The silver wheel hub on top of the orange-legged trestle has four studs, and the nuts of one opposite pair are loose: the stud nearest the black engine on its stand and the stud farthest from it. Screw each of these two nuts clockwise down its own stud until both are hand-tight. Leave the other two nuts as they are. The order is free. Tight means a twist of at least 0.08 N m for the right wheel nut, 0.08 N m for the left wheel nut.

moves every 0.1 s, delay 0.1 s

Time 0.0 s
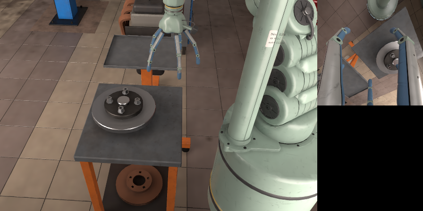C543 R510656484500600500400500506183t500400692i595469692m559581692r441581692l405469692e530542451

hold
R495501496500494500500t500506500i494502500m497495500r503495500l506502500
R486502491500485500500t500512500i489504500m493491500r507491500l511504500
R477503486500475500500t500511500i489504500m493491500r507491500l511504500
R471504483500467500500t500508500i490503500m494491500r506491500l510503500
R467507480500462500500t500506500i490503500m494491500r506491500l510503500
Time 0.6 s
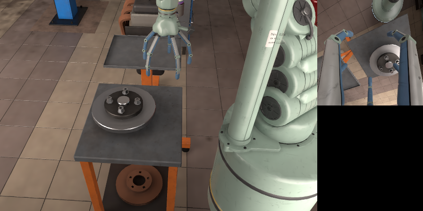C543 R502657479500600500404500472161t500413692i582473692m551570692r449570692l418473692e524543447

R463509477500458500500t500505500i490503500m494491500r506491500l510503500
R460511475500455500500t500506500i490503500m494491500r506491500l510503500
R459512475500453501500t500507500i490503500m494491500r506491500l510503500
R459514475500453501500t500508500i490503500m494491500r506491500l511503500
R460515475500455501500t500509500i489503500m493491500r507491500l511503500
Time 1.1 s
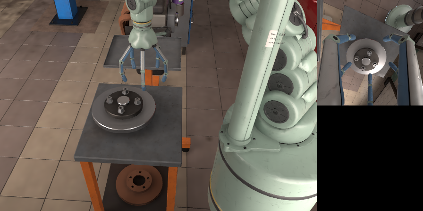C543 R481664466501600500456500410130t500424692i565479692m540555692r460555692l435479692e509549440

R462515476500457501500t500509500i489503500m493491500r507491500l511503500
R465514478500460501500t500509500i489504500m493491500r507491500l511504500
R471513482500466501500t500509500i489504500m493491500r507491500l511504500
R476511485500473501500t500509500i489504500m493490500r507490500l511504500
R485507490500482501500t500510500i489504500m493490500r507490500l511504500
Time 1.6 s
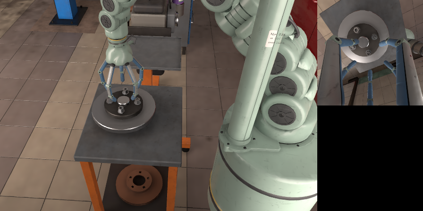C543 R463671455501600500522500402096t500439692i548484692m530541692r470541692l452484692e496557433

R494503495t500510500i495502500m497496500r503496500l505502500
Rt500511500i495502500m497496500r503496500l505502500
Rt500512500
Rt500502499i494502499m496495499r504495499l506502499
Rt500501500i499500500m499499500r501499500l501500500
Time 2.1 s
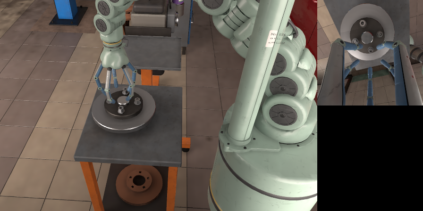C543 R462671454500600500529500404074t500455692i540487692m525534692r475534692l460487692e495558432

R500502500t500504500i497501500m498497500r502497500l503501500
R501508500t500512500i493502500m496494500r504494500l507502500
R501516500t500512500i488504500m493490500r507490500l512504500
R501522500t500512500i488504500m493491500r507490500l511504500
R501524500t500510500i495502500m497496500r503496500l505502500
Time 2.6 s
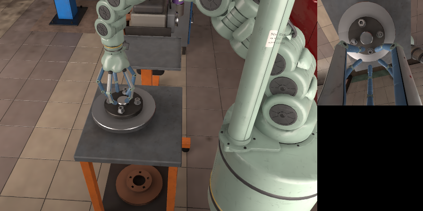C543 R462678454501600500528500404048t500468692i528491692m517524692r483523692l472491692e493562433

R501524500t500505500i497501500m498497500r502497500l503501500
R501522499t500502499i496501499m497497499r503497499l504501499
R501519499t500507497i487504496m492489496r508489496l513504496
R500515500t500501500i499500500m500500501r500500501l501500500
R500510501i504499501m502503501r498503501l497499501
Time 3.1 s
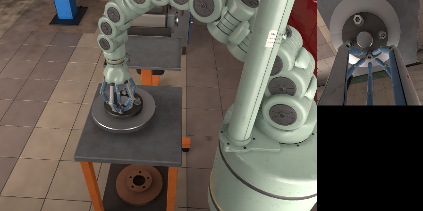C543 R462688453500600500528500404028t500477690i518494689m511515689r489515689l482494689e491570435

R500506500l493498502
R500503500
hold
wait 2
Rt500505500i496501500m497496500r503496500l504501500
R500500500500501500500
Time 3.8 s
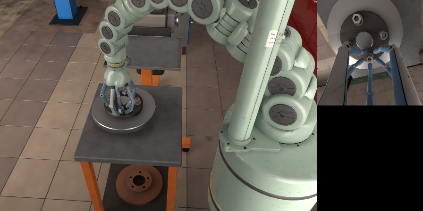C543 R462690454500600500528500404039t500474691i524492691m515521691r485520691l476492691e491572435

Rt500505500i496501500l504501500
R500500500500502500500t500505500i496501500m497496500r503496500l504501500
R500500500500503500500i496501500l504501500
R500500500500504500500t500505500i496501500m497496500r503496500l504501500
R500500500500509500500t500504500i496501500m497496500r503496500l504501500
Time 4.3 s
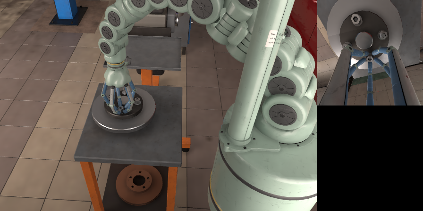C543 R462690454500600500525500403023t500483691i518494691m511515691r490514691l482494691e491572435

R500500500500515500500t500501500i496501500m497496500r503496500l504501500
R500500500500526500500t500499500i496501500m500499500r500500499l504501500
R500500500500536500500i496501500r500500499l499500500
R500500500500545500500t500506498i495501498m496495498r504494498l505502498
R500500500500552500500t500513495i485505493m489485493r511485493l516505493
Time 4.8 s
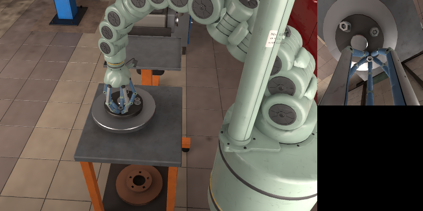C543 R462690453500600500488500401021t500483692i514495692m509513692r490513691l485495692e491572435

R500500500500555500500t500519492i476508488m484478488r517476488l526508488
R500500500500555500500t500520492i474508487m483477487r518475486l528509487
R500500501500555500500t500519492l527509487
R500500501500555500500
R500500501500555500500
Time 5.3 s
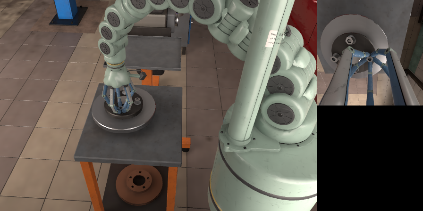C543 R462690453500600500410500456015t500486691i512496690m508510691r491512691l486495691e491572434

R501500501500556500500
R501500501500556500500
R501500501500555500500
R501500501500555500500
R502500500500555500500
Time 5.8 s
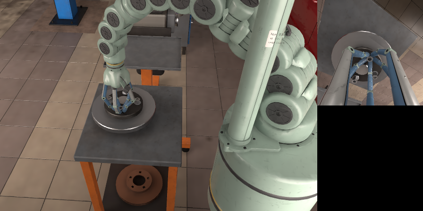C543 R462690453500600500421500561015t500486691i512496690m508510691r491512691l486495691e491572434

R502500500500555500500
R502500500500555500500
R502500500500556500500
R502500500500556500500i476508488
R502500499500555500500
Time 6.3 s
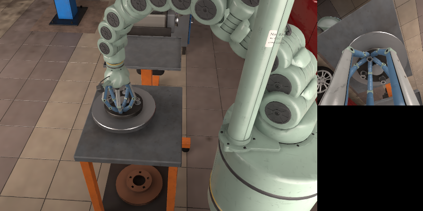C543 R462691454500600500511500599015t500486691i512496690m508510691r491512691l486495691e491572434

R502500499500555500500
R502500499500555500500
R502500499500552500500
R501500499500533500500
hold
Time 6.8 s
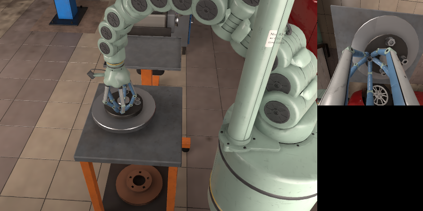C543 R462691454500600500585500553015t500486691i512496690m507510691r492512691l486495691e491573434

R501500498500502500500
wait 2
R500500500500500500500
hold
Ri476507489m484477487r518475486
hold
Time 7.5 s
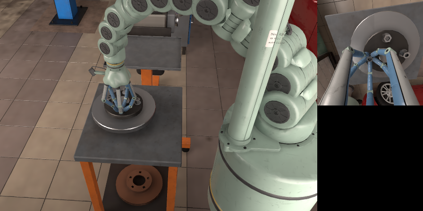C543 R462691454500600501590500543015t500486691i512496690m507510691r492512691l486495691e491573434

Rt500516493i480506491m486481489r515479488l523507489
R501500499500499500500t500507497i491503497m494492496r507491496l510503496
R501499499499498500500t500499500i501500500m500501500r500501500l499500500
R501500498499497500500t500499500
R501500499500495500500t500499500i501500500m501501500r499501500l498499500
R501500499500486500500t500498500i501500500m501501500r499502500l498499500
R500500499500476500500t500496500i503499500m502503500r497504500l496499500
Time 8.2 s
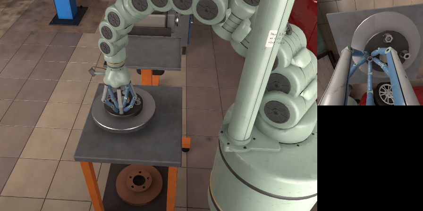C543 R462690454500600500588500547020t500483691i515495691m509513692r490513692l484495691e491572434

R500500500500463500500t500496500i504499499m504505499
R500500500500451500500i504499500m503504500
R500500500500446500500l499500500
R500500500500444500500l499500500
R500500500500444500500
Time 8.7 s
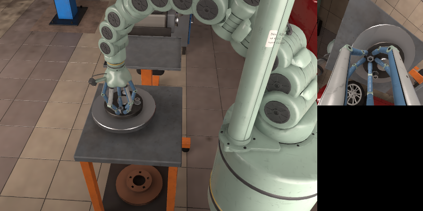C543 R462690453500600500525500597031t500479691i520494691m513518692r488517692l481494691e491572434

R500500500500444500500
R500500500500444500500
R500500500500443500500
R500500500500443500500
R500500500500444500500
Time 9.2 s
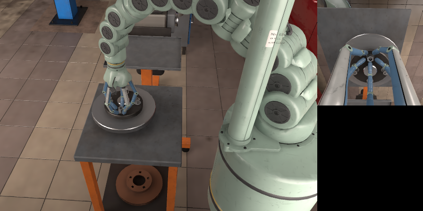C543 R462690453500600500437500577031t500479691i520494691m513518692r488517692l480493691e491572434

R500500500500444500500
R500500500500444500500
R500500500500444500500
R500500500501444500500
R500500500501444500500
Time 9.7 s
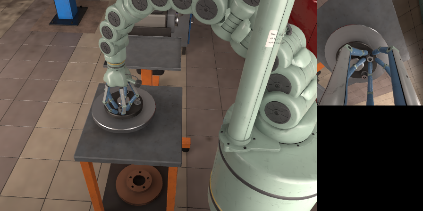C543 R462690453500600499401500485031t500479691i520494691m513518692r488517692l480493691e491572435

R500500500500444500500
R500500500500444500500
R500500500500444500500
R500500500500444500500
R500500500500445500500
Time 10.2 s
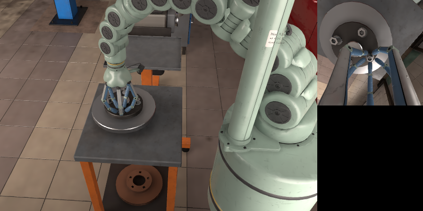C543 R462690453500600500472500404031t500479691i520494691m513518692r488517692l480493691e491572435

R500500500500462500500
R500500500501484500500
R500500500
R500500500500500500500
hold
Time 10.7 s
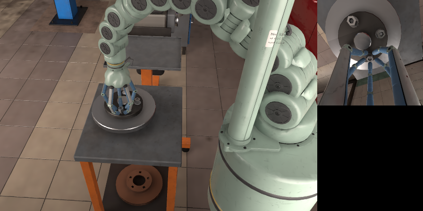C543 R462691454500600500517500401031t500479691i520494691m513518692r488517692l480493691e491572434

R500500500t500501500i499500500m499498500r501498500l501500500
R500500500500501500500t500505500i496501500m497496500r503496500l504501500
R500500500500502500500m497496500r503496500
R500500500500502500500t500505500i496501500m497495500r503496500l504501500
R500500500500504500500t500505500i496501500m497495500r503496500l504501500
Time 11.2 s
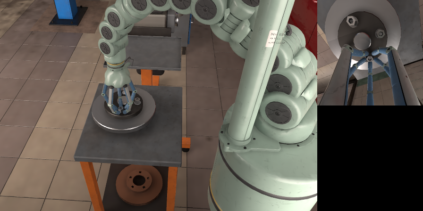C543 R462691454500600500515500401021t500484691i517495691m510514692r490513692l483495691e491572434

R500500500500507500500t500505500i496501500m497495500r503495500l504501500
R500500500500511500500t500499500i495502500m499499500r501499500l500500499
R500500500500522500500t500506497i493502497m494492496r506492496l508503497
R500500500500534500500t500514494i483505492m488484491r512484491l518506492
R500500500500544500500t500518493i480506490m486481490r514480489l522507491
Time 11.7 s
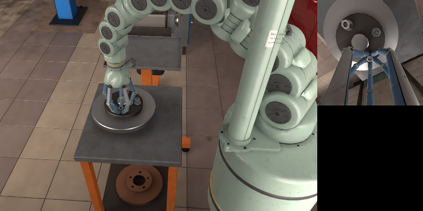C543 R462690453500600500495500400018t500484692i514496692m508512692r491512692l484495691e491572434

R500500500500551500500i480506490m486481489l522507490
R500500500500555500500t500519492i478507489m485479488r516478488l524508489
R500500500500556500500t500521491i475508488m483477487r517476486l527509488
R500499500500556500500r517476486
R500499500500555500500r517476486
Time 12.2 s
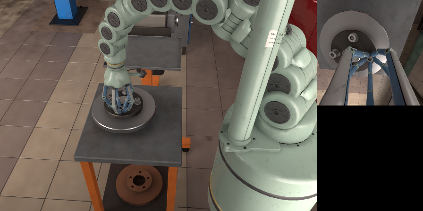C543 R462691453500600500412500453015t500486691i512496691m508511691r492511692l486495691e491572434

R501500500500555500500t500520491
R501500500500556500500
R501499500500556500500
R501499500500556500500
R501500500500556500500
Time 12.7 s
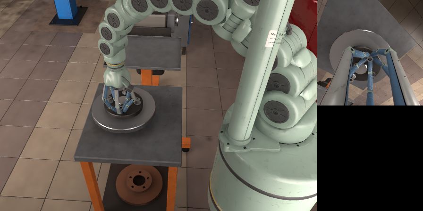C543 R462691453500600500414500551015t500486691i513496691m508511691r492511692l486495691e491573434

R501500500499555500500
R501499500499555500500
R501500500500556500500
R501500500500556500500
R501499500500556500500
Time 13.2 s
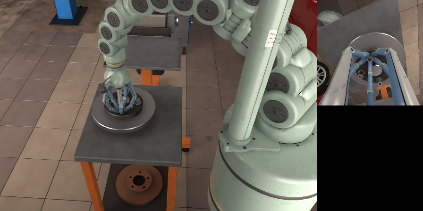C543 R462691454500600500499500600015t500486691i513496691m508511691r492511692l486495691e491573434

R501499499500556500500
R501500499500556500500
R501500499500556500500
R501499499500554500500
R501499499500537500500
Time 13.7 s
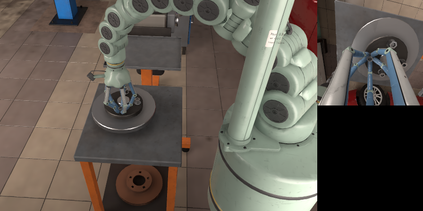C543 R462691454500600500585500553015t500486691i513496691m508511691r492511691l486495691e491573434

R501500499500515500500
R501499499500503500500
hold
Rt500517493i479507490m485480489r514479489l522508490
Rt500507497i491503496m494492496r506491496l510503496
R500500499500498500500t500499500i501500500m500501500r500501500l499500500
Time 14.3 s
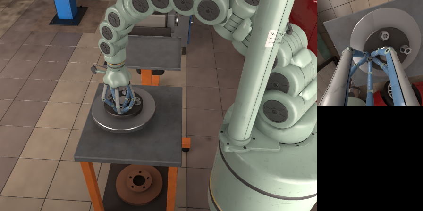C543 R462691454500600500595500531016t500486691i513496691m508511691r492511692l486495691e491573434

R500500499500496500500t500499500
R500500499500494500500t500499500i501500500m501501500r499501500l498500500
R500500499500486500500t500498500i501500500m501501500r499502500l498499500
R500500499500476500500t500496500i503499500m503504500r497504500l496499500
R500500500500463500500t500495500i505498500m503505500r497504500
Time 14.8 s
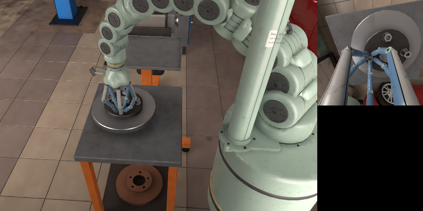C543 R462691453500600500586500551023t500482692i517495691m510514692r490514692l482494691e491573434

R500500500500451500500t500497500
R500500500500445500500i502499500m501501500
R500500500500444500500
R500500501500444500500
R500500501500444500500
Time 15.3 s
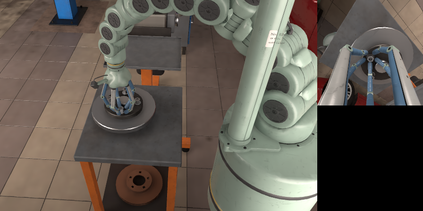C543 R462691453500600500517500599030t500479692i521493691m512517692r488517692l480494691e491573434

R500500500500444500500
R500500500500444500500
R500499500500444500500
R500499500500444500500e497498502
R500500500500444500500
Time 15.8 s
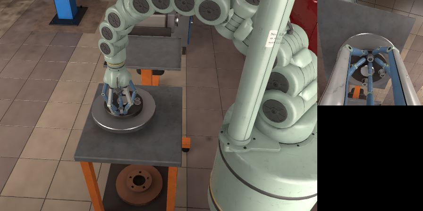C543 R462691454500600500424500565030t500479692i521493691m512517692r488517692l480494691e491573434

R500501499500444500500
R501500500500444500500
R500500500500444500500
R500500500500444500500
R500500500501443500500
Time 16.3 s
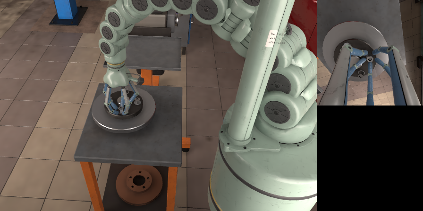C543 R462691453500600499409499458030t500479692i521493691m512517692r488517692l481494691e491572435

R500500500501443500500
R500500499500444500500
R500500500500444500500
R500500500500445500500
R500500500500463500500
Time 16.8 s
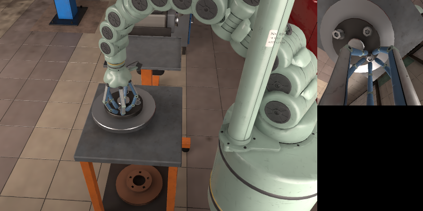C543 R462691453500600500480500402030t500479692i521493691m512517692r488517692l480494691e491572435

R500500500500485500500
hold
hold
Rt500502500i498500500m498498500r501498500l501500500
R500500500500501500500t500505500i495502500m497495500r503495500l504501500
R500500500500503500500t500505500
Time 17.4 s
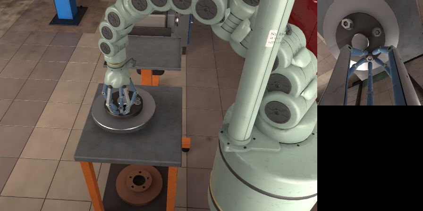C543 R462691453500600500503500400029t500479692i520493691m512517692r488517692l480494691e491572435

R500500500500505500500t500505500i495502500m496495500r503495500l504501500
R500500500500508500500t500501500i495502500m496495500r503495500l504501500
R500500500500513500500i495502500m496495499r501499499l504501500
R500500500500524500500t500503499i498501499m498497498r502497498l502501499
R500501500500535500500t500511496i489504495m492489494r508488494l511504495
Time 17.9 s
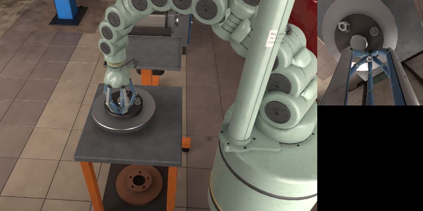C543 R462691453500600500490500400019t500483692i514495692m508511693r491512693l485495692e491572435

R500501500500545500500t500518493i479507490m486481489r515479489l521507490
R500500500500551500500t500522491i473509487m482476486r518475486l527509487
R500500501500553500500t500521491
R500500501500553500500
R500500501500553500500
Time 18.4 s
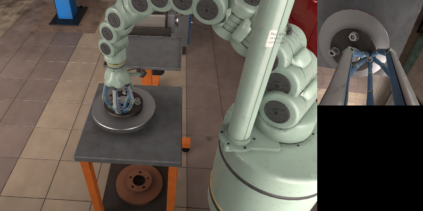C543 R462691453500600500415500447015t500486691i512496691m507510691r492511691l486495691e491573434

R501500501500554500500
R501500501500554500500
R501500501499553500500
R501500501499553500500
R502500500500553500500
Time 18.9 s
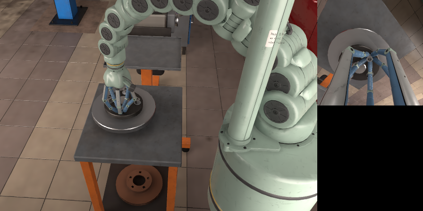C543 R462691453500600500409500541015t500486691i512496691m507510691r492511691l486495691e491573434

R502500500500553500500
R502500500500554500500
R502500500499554499500
R502500500499552500500
R502500499500544500500
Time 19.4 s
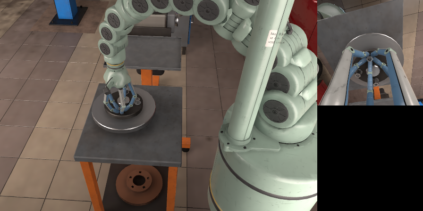C543 R462691454500600500475500597015t500486691i512496691m507510691r492511691l486495691e491573434

R502499499500534500500
R501500499500527500500
R501500499500524500500
R501499499500522500500m483478487l526509487
R501500499500521500500
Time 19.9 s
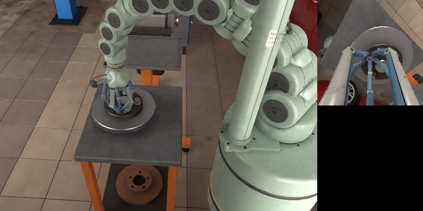C543 R462691454500600500541500591015t500486691i513496691m507510691r492511691l486495691e491573434

R501500499500521500500
R501499499499520499500m482478487r517476487l526509487
R501499499499516499500m482478487l526509487
R501500498500511500500m482478487r517476487l526509488
R501499498500508500500m482478487l526509487
